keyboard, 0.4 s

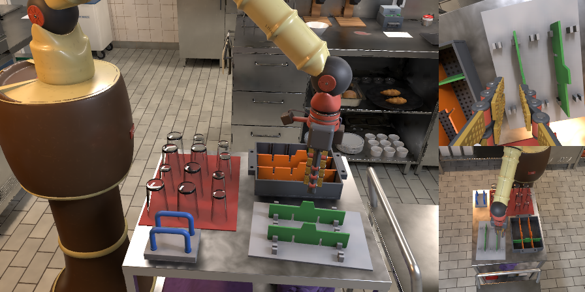R 232 582 742, 0 100 0, -31 0 -95, 22. Base. Camera 699, 0 54 84, 100 0 0

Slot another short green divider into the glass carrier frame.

> a4 s14 q7
